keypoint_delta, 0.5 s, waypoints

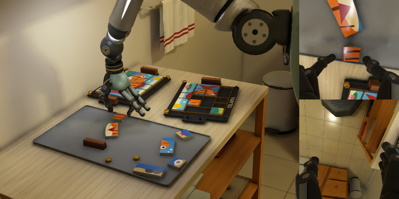R 491 575 1383, 0 100 0, -97 0 25, 126, tips 0 -75 145, 23 74 147, 0 74 147, -23 74 147. L -148 737 1404, 2 100 -2, -90 3 44, 57, tips 0 38 145, 23 -102 129, 0 -36 147, -23 -99 132. Base. Camera 1632, -3 45 89, 100 6 0

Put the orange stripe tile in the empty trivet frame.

R500500500 L498522503530499485469501515t500486498i500505505m500519497r500500500 B500500500
